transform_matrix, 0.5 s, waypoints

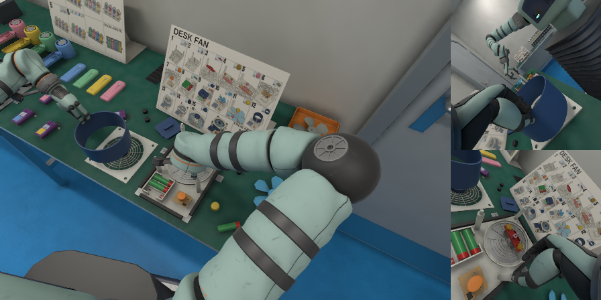R 448 -159 110, -21 1 -98, 98 1 -21, 15, tips 13 20 105, 13 59 105, 5 36 61. L 541 226 113, -8 -27 -96, 27 92 -29, 0, tips 13 -33 104, 18 -41 105, 3 -43 105. Base. Camera 127 -276 738, 54 7 -84, 19 -98 4
right matrix: -0.011 0.978 -0.207 0.448 1.000 0.013 0.009 -0.159 0.011 -0.207 -0.978 0.110; gripper: 0.015; thumb: 0.013 0.020 0.105; index: 0.013 0.059 0.105; middle: 0.005 0.036 0.061
left matrix: -0.959 0.273 -0.079 0.541 0.284 0.919 -0.275 0.226 -0.003 -0.286 -0.958 0.113; gripper: 0.000; thumb: 0.013 -0.033 0.104; index: 0.018 -0.041 0.105; middle: 0.003 -0.043 0.105
base: 0.000 0.000 0.000

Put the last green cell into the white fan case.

right matrix: -0.385 0.923 -0.022 0.356 0.923 0.385 -0.001 -0.269 0.008 -0.021 -1.000 0.048; thumb: 0.013 0.019 0.105; index: 0.013 0.058 0.105; middle: 0.005 0.036 0.062
left matrix: -0.959 0.273 -0.079 0.541 0.284 0.918 -0.276 0.226 -0.002 -0.287 -0.958 0.113; thumb: 0.019 -0.070 0.080; index: 0.014 -0.008 0.078; middle: 0.004 -0.025 0.091
